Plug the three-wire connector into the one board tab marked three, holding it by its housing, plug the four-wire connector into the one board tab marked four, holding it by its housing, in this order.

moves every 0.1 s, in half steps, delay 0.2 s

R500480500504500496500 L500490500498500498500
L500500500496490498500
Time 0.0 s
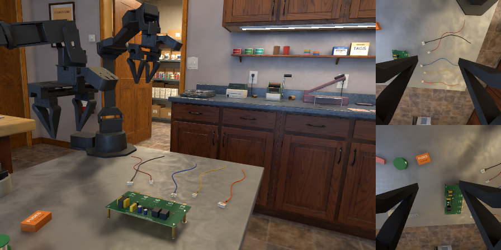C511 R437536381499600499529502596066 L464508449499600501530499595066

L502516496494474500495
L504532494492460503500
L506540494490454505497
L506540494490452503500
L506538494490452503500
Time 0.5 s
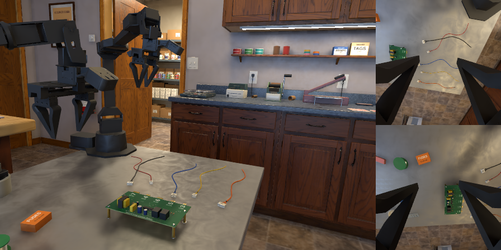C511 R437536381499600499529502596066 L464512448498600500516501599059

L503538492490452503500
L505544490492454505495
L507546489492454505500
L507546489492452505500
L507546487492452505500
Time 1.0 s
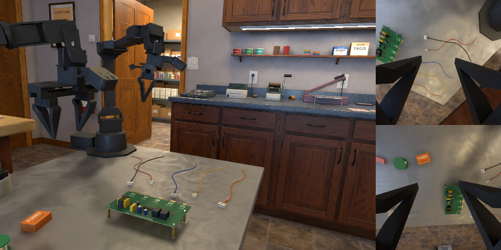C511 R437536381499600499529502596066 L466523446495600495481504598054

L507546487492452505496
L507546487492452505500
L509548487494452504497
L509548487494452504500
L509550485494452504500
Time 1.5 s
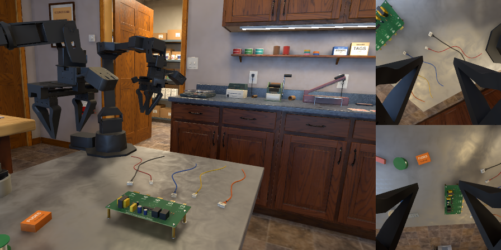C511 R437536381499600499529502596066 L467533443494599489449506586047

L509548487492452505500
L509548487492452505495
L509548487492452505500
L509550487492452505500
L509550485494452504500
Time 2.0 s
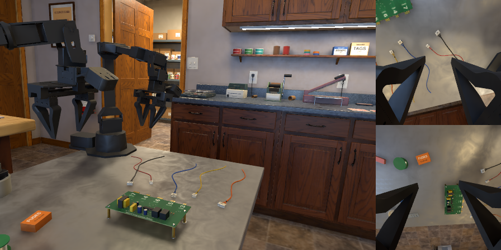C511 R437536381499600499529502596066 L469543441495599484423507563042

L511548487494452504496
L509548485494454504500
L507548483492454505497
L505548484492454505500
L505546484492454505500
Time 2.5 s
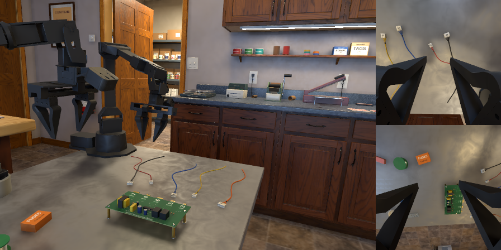C511 R437536381499600499529502596066 L471553438498598480406505533035

L505548484494454504500
L507548483494454504496
L507550485494456504500
L507552487494462504500
L505548492494472502500
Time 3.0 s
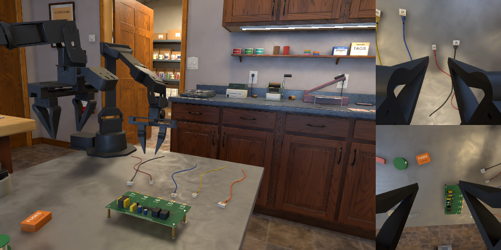C511 R437536381499600499529502596066 L472563436502597476400502500031

L502542494496482500500
L500530496
L500520496498498500500
L500512496
hold
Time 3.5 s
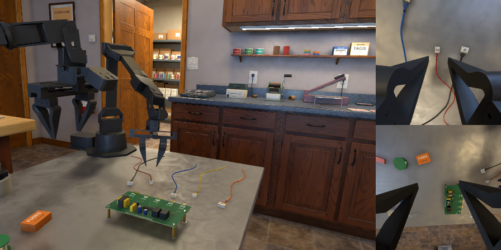C511 R437536381499600499529502596066 L473572435505597475401501484031

hold
hold
hold
L504506494498500498500
L505514490496500496492
L507524485494500496500
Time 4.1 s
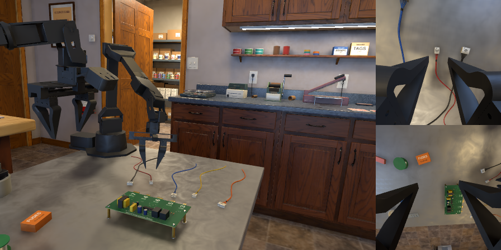C511 R437536381499600499529502596066 L473574435504597475401500484031

L505530484494502496500
L503532488
L501530490
L500524494
L500518496
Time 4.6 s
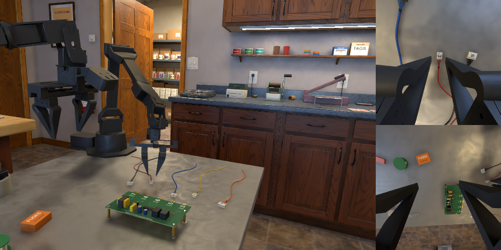C511 R437536381499600499529502596066 L474579432506596472401501485023

L500514498
L500510498
hold
hold
hold
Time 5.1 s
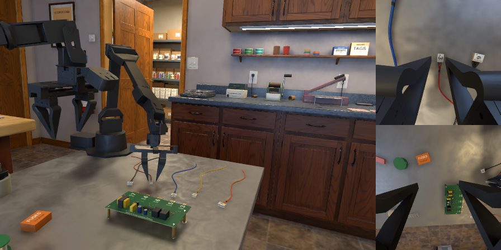C511 R437536381499600499529502596066 L474583432506596472401501485023

hold
L500498498498500500477
hold
hold
hold
hold
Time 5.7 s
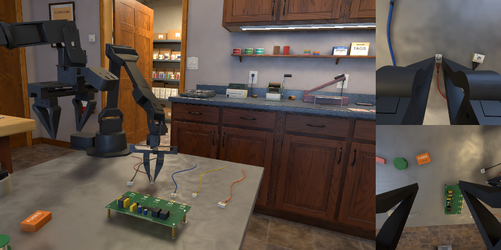C511 R437536381499600499529502596066 L474583432505596472401501485010

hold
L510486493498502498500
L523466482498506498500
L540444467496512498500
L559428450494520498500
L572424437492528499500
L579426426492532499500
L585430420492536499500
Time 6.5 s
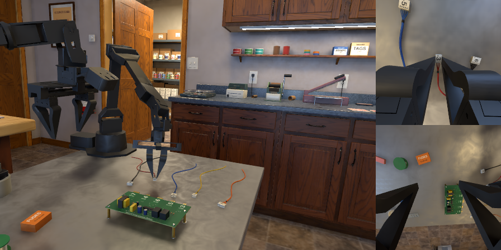C511 R437536381499600499529502596066 L478578429504596471400501491009

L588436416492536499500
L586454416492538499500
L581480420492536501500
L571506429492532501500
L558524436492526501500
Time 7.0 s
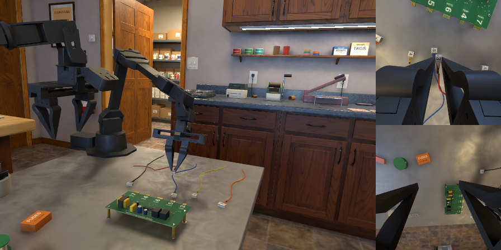C511 R437536381499600499529502596066 L494567415496595468401501517009

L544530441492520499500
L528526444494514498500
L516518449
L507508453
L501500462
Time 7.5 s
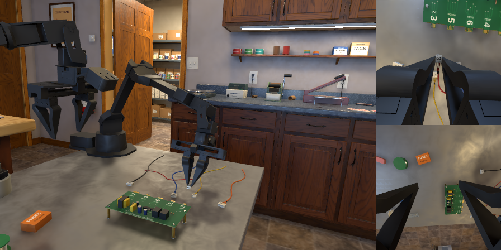C511 R437536381499600499529502596066 L504574403489594467406501534009

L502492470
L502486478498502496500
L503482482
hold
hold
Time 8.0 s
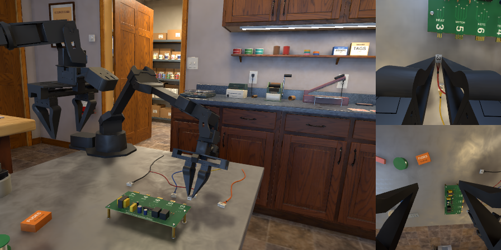C511 R437536381499600499529502596066 L504578398488594467407500536009

hold
hold
L503468486493500492500
L501456480491498489500
L498452474491498485500
L494454472491500485500
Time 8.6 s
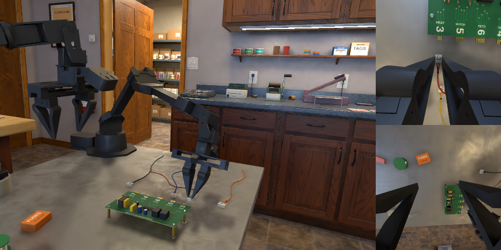C511 R437536381499600499529502596066 L504578397488594468407501537009

L494464474493502488500
L495480480496502494500
L499484486
L503484488
hold
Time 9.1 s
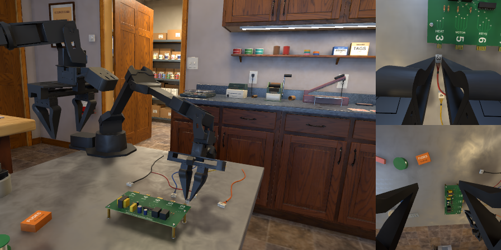C511 R437536381499600499529502596066 L503578394492594467407505537009

hold
hold
L503480486
L503478484
L503478482
L501478482
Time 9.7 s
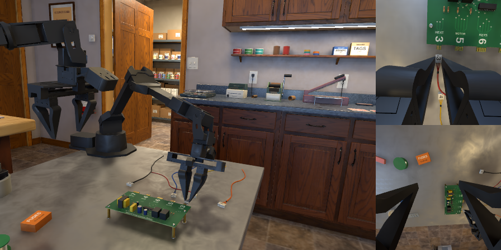C511 R437536381499600499529502596066 L503578393492594467407505537009

L499480482
L499480482
hold
hold
hold
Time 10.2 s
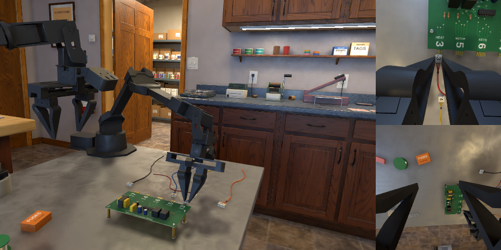C511 R437536381499600499529502596066 L502578391492594467407505537009

hold
L490480479496502498500
L480478469494504498500
L469476460494506498500
L456474451492508499500
L444474442492510499500
L433472437490512499500
L423470429490516499500
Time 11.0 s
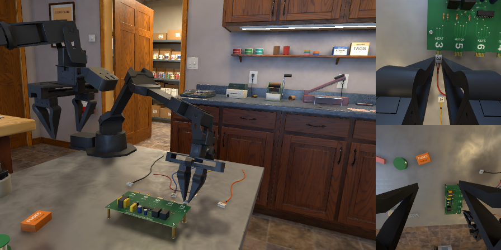C511 R437536381499600499529502596066 L502578391492594467407505537009

L410470422490518499500
L400468415488520499500
L389466410488522501500
L390466414
hold
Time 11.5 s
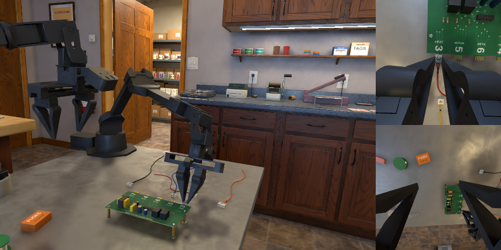C511 R437536381499600499529502596066 L501578389493594467407506537009

hold
L413464426488518499500
L436462438490514497500
L459460453490510497500
L482458465490506495500
L507454479490500495500
L526452492491496493500
L530450494
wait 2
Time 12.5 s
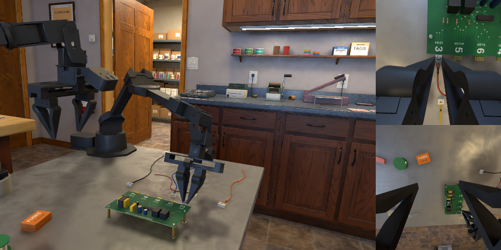C511 R437536381499600499529502596066 L501578390493594468407505537009

L519456491491498493500
L509462489492498495514
L507462489492500495500
hold
L503464492
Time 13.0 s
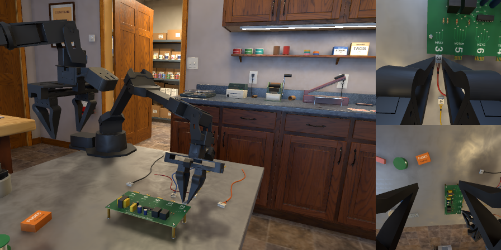C511 R437536381499600499529502596066 L501578390493595468407505537015

L504460494
L506438506496498494500
L512416523499498492504
L520406555505496490500
L530412580511494485506
L535432596517492485500
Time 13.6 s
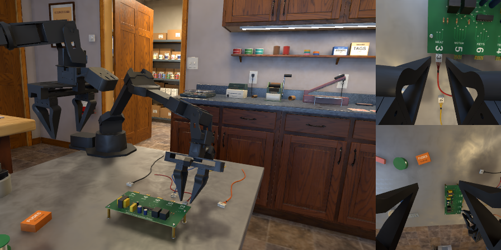C511 R437536381499600499529502596066 L501576390493595469407505537024

L535450598517492485500
L528468580515494485500
L522484561509494485500
L515508539507498489500
L508524524504500494500
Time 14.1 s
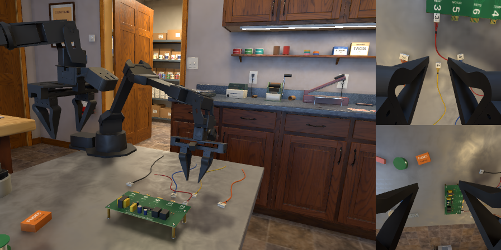C511 R437536381499600499529502596066 L506570408500598482406506534030

L505518512502500496500
L504510504
hold
L504498500
hold
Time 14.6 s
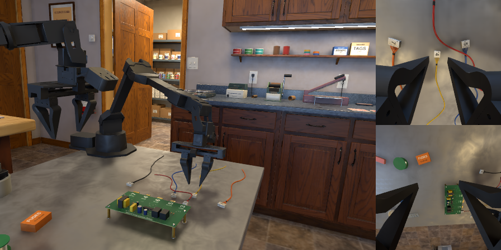C511 R437536381499600499529502596066 L507576413503599487406507534030

hold
L504500498498500500500
L504508496496500500495
L504514496
L504518496
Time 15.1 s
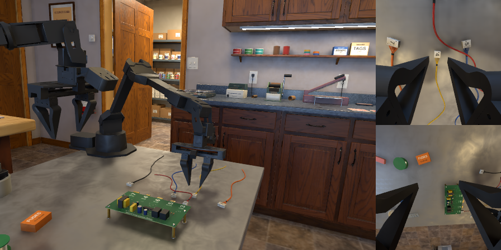C511 R437536381499600499529502596066 L507577413503599487406507534029

L504518498496498500500
L504518498
L504514498
L504510500498500498500
L504506500
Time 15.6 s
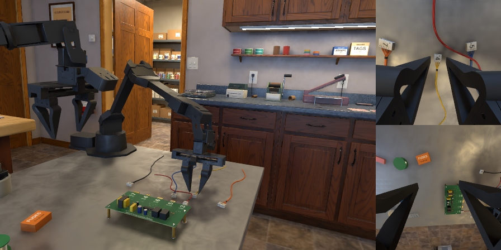C511 R437536381499600499529502596066 L508582413502599486406507533025

hold
L504498500
hold
hold
hold
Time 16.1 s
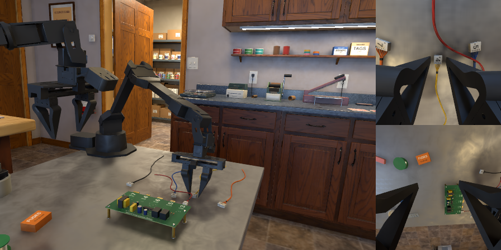C511 R437536381499600499529502596066 L508584413502599486406507533025

L504494500498500498475
hold
hold
hold
L504484498
L501448492496500496500
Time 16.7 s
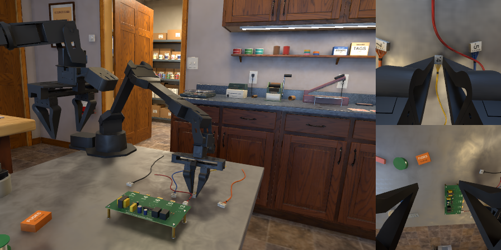C511 R437536381499600499529502596066 L508584413502599486406507533012

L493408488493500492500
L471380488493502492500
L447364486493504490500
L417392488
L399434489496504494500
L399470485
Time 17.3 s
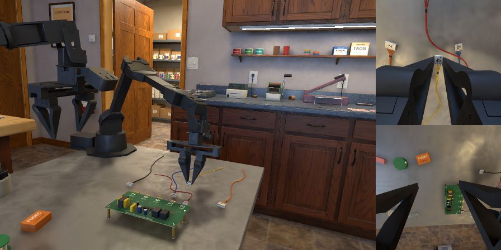C511 R437536381499600499529502596066 L501571412503599486406508534012

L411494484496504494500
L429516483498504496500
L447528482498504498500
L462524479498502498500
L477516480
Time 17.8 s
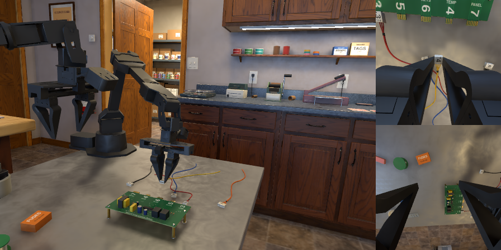C511 R437536381499600499529502596066 L484574410503599487407507536012

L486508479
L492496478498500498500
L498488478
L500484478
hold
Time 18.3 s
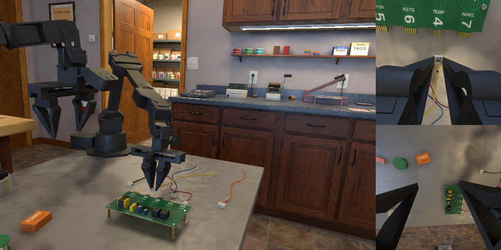C511 R437536381499600499529502596066 L479578407503599488407507537012

hold
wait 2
L503484488500500496500
L503484484506500496500
L501484482508500493500
L501486482510502493500
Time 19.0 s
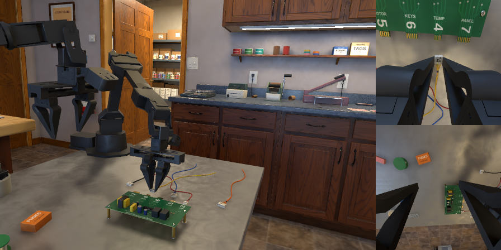C511 R437536381499600499529502596066 L479578405503599488407507537012

L501486482510502493500
L501486482512502493500
L503484482512500493500
L501484482510502493500
L501484482506502494500
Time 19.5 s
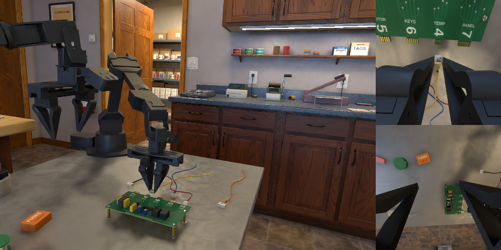C511 R437536381499600499529502596066 L479578404505600496408506538012

L501486484
L501486484
hold
hold
hold
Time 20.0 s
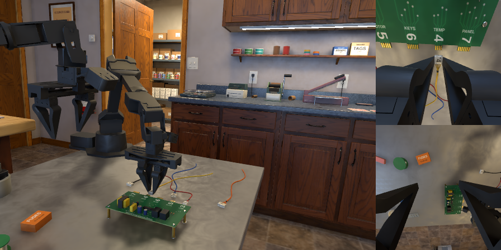C511 R437536381499600499529502596066 L478578402508600503408506539012

L501486490
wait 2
L501484488
L501484484
L501484482
L501484482
L499484482
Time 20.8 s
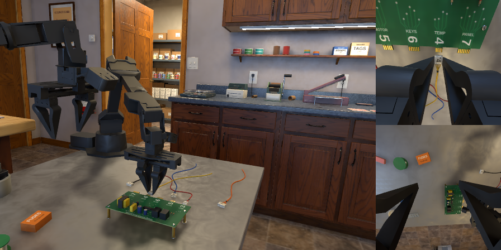C511 R437536381499600499529502596066 L478578401508600502408506539012

L499484484
hold
L501486488
hold
hold
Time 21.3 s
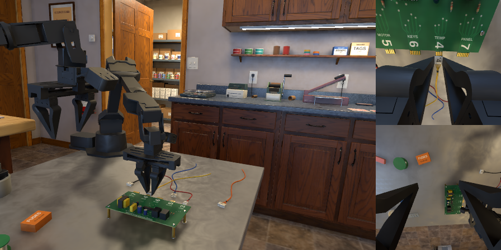C511 R437536381499600499529502596066 L478578400508600503408506539012

L493484480496502498500
L484484475494504498500
L476482468
L465482462492506499500
L459480457490508499500
L451478453490512499500
L440478448
L432476441488516501500
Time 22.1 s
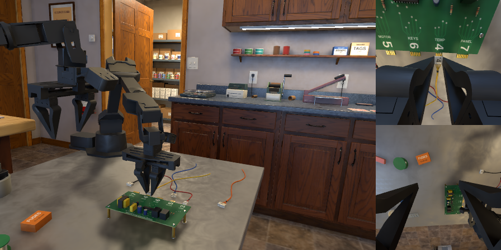C511 R437536381499600499529502596066 L478578399508600503408506538012

L423474437
L415474434486518501500
L413474434
hold
hold
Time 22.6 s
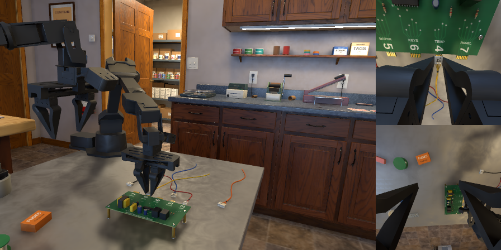C511 R437536381499600499529502596066 L477578398508600503408506539012

hold
L434472448488516501500
L451472457490512499500
L470472466490508499500
L486470475492504497500
L505470486492500497500
L520470495494498494500
L522470496
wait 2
L514472493494498496500
L505474492494500498513
L503474492
hold
L501474490
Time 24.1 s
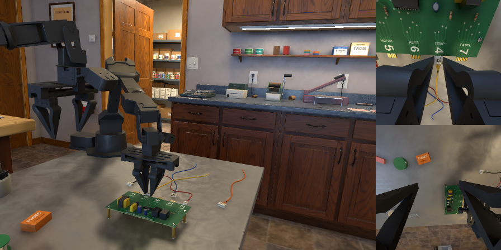C511 R437536381499600499529502596066 L477578398508600503408507538023

L501472492
L502452502
L501430516
L497416542490498499500
L493414567484498499500
L488428589480496499500
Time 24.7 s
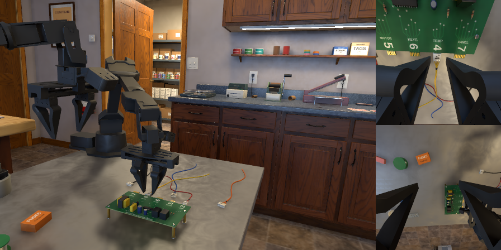C511 R437536381499600499529502596066 L477575400508600503408506538025

L483444605480496499500
L480462614480494501500
L478476616480494501500
L480488612482496501500
L481492604484496501500
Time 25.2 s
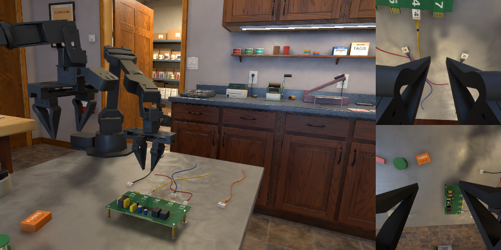C511 R437536381499600499529502596066 L472568421506600494407507535025

L482498591486496501500
L486502579486496501500
L490510561
L495520542490498499500
L498526524494498500500
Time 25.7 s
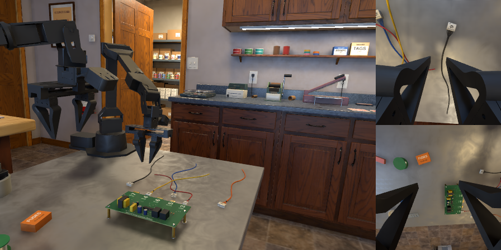C511 R437536381499600499529502596066 L469570439504599488406508533025

L499530512496498500500
L500522506
L500520502
hold
hold
